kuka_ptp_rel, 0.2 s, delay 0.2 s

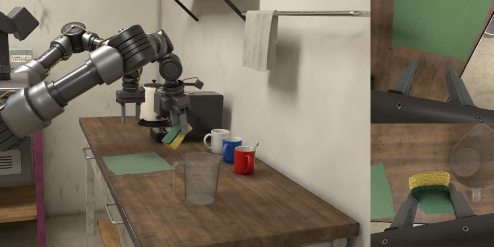R joints 124 13 -107 85 -72 23 156, 596 -84 224, 22 12 -97, 18 -98 -9, 49. L joints 131 38 -129 102 -73 28 -118, 520 343 160, 0 0 -100, -100 -8 0, 47. Torso joints 705. Camera 141 -1479 575, 31 92 -22, 95 -31 3

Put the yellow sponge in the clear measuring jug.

R: PTP_REL {A1 0.32, A2 3.94, A3 -2.70, A4 2.30, A5 4.07, A6 -5.54, A7 -3.45}
R: GRIP(47.5)
L: PTP_REL {A1 0.06, A2 0.09, A3 -0.01, A4 0.05, A5 -0.02, A6 0.00, A7 -0.04}
